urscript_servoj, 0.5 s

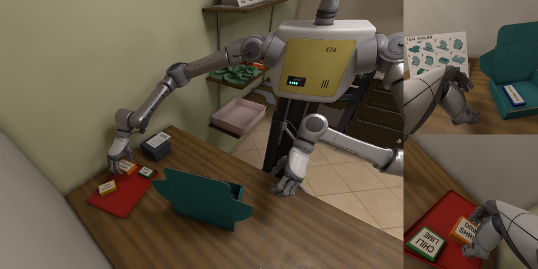R joints 9 71 -20 79 71 -39 3, 572 -698 935, 1 -1 -100, 100 -7 1, 51, tips 13 16 134, 25 83 135, 7 84 135, -11 83 132. L joints 48 30 -81 129 5 -91 124, 492 -55 1020, 11 -46 -88, -97 -23 0, 58, tips 13 -14 134, 25 -88 135, 7 -88 135, -11 -88 131. Torso joints 859. Base. Camera 964 -83 1599, -69 -35 -63, -40 91 -7
servoj([0.1657, 1.2426, -0.3421, 1.3719, 1.2396, -0.6890, 0.0591]) # right
rq_move(129) # right
set_thumb([0.013, 0.016, 0.134]) # right
set_index([0.025, 0.083, 0.135]) # right
set_middle([0.007, 0.084, 0.135]) # right
set_ring([-0.011, 0.083, 0.132]) # right
servoj([0.8405, 0.5250, -1.4153, 2.2576, 0.0940, -1.5966, 2.1702]) # left
rq_move(113) # left
set_thumb([0.013, -0.014, 0.134]) # left
set_index([0.025, -0.088, 0.135]) # left
set_middle([0.007, -0.088, 0.135]) # left
set_ring([-0.011, -0.088, 0.131]) # left
set_torso([0.859])
set_base([0.000, 0.000, 0.0000])

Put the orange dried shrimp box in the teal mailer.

servoj([0.0594, 1.2709, -0.3033, 1.7730, 0.9500, -0.7977, 0.4583]) # right
rq_move(166) # right
set_thumb([0.013, 0.029, 0.132]) # right
set_index([0.024, 0.077, 0.134]) # right
set_middle([0.007, 0.080, 0.134]) # right
set_ring([-0.011, 0.081, 0.131]) # right
servoj([0.8409, 0.5243, -1.4152, 2.2565, 0.0944, -1.5970, 2.1701]) # left
rq_move(114) # left
set_thumb([0.012, -0.014, 0.134]) # left
set_ring([-0.011, -0.089, 0.131]) # left
